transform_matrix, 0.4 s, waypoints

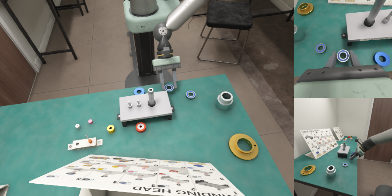R 548 34 37, 67 0 -74, 0 -100 0, 41. Base. Camera 1053 -98 643, -61 4 -80, 14 99 -6
matrix: 0.740 -0.001 0.672 0.548 0.000 -1.000 -0.001 0.034 0.672 0.001 -0.740 0.037; gripper: 0.041
base: 0.000 0.000 0.000

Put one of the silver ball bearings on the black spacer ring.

matrix: 0.741 0.000 0.672 0.562 0.000 -1.000 0.000 0.021 0.672 -0.001 -0.741 0.146; gripper: 0.031
